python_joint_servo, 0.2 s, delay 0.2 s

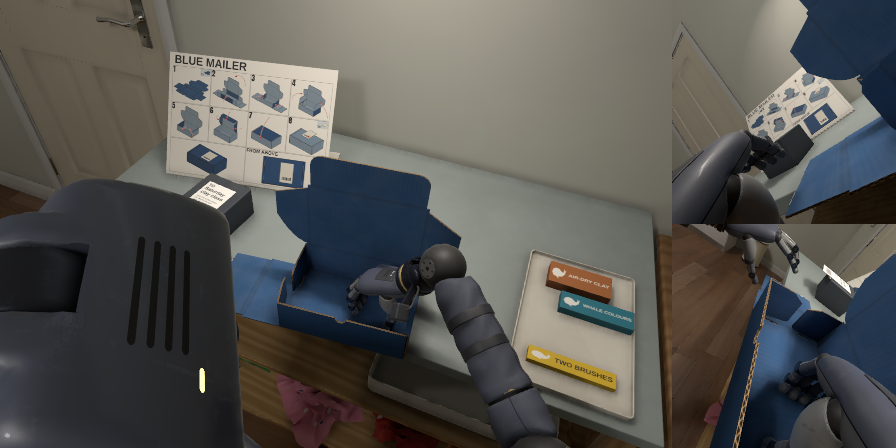R joints 46 24 -48 90 70 -76 -33, 520 -34 817, -3 1 -100, 19 98 0, 51, tips 15 14 124, 21 80 125, 4 80 125, -12 81 122, -27 83 109. L joints -29 3 -4 129 -53 -29 54, 440 270 823, 69 23 -69, -65 -22 -72, 89, tips 15 5 124, 21 -99 126, 4 -99 126, -13 -99 122, -28 -98 105. Torso joints 643. Base. Camera -27 -184 1601, 67 28 -69, 40 -92 1
right.servo_j([0.795, 0.411, -0.833, 1.569, 1.223, -1.319, -0.580])
right.gripper.move(0.051)
right.move_thumb(0.015, 0.014, 0.124)
right.move_index(0.021, 0.080, 0.125)
right.move_middle(0.004, 0.080, 0.125)
right.move_ring(-0.012, 0.081, 0.122)
right.move_little(-0.027, 0.083, 0.109)
left.servo_j([-0.498, 0.060, -0.064, 2.254, -0.931, -0.510, 0.943])
left.gripper.move(0.089)
left.move_thumb(0.015, 0.005, 0.124)
left.move_index(0.021, -0.099, 0.126)
left.move_middle(0.004, -0.099, 0.126)
left.move_ring(-0.013, -0.099, 0.122)
left.move_little(-0.028, -0.098, 0.105)
torso.move(0.643)
base.move(0.000, 0.000, 0.000)

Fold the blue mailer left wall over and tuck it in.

right.servo_j([0.774, 0.408, -0.843, 1.523, 1.223, -1.306, -0.614])
right.gripper.move(0.036)
right.move_thumb(0.010, 0.025, 0.123)
right.move_index(0.021, 0.079, 0.125)
right.move_middle(0.004, 0.075, 0.127)
left.servo_j([-0.396, 0.118, -0.101, 2.157, -1.028, -0.539, 1.074])
left.gripper.move(0.088)
left.move_little(-0.027, -0.099, 0.105)
torso.move(0.642)
